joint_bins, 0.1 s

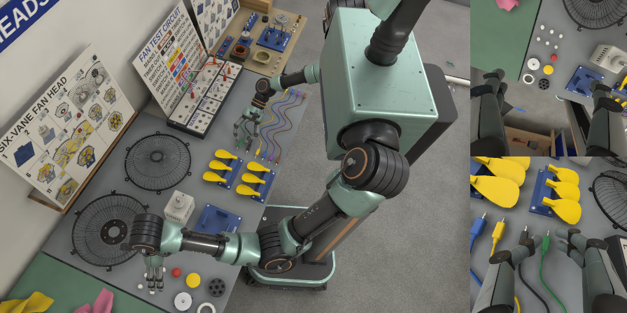R joints -22 22 77 87 -53 -40, 314 -242 842, 36 67 -65, 93 -19 31, 19, tips 0 -18 145, 12 18 146, -12 18 146. L joints 25 17 88 16 -114 90, 530 341 1079, 0 0 -100, 0 -100 0, 126, tips 0 75 145, 12 -74 147, -12 -74 147. Torso joints 931. Base. Camera 356 581 2070, -1 -51 -86, -100 -5 5

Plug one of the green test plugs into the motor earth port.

130 127 123 129 128 124 23 128 128 128 128 128 128 128 128 128 128 128 128 128 128 128 255 128 128 128 128 128 128 128 128 128 128 128 128 128
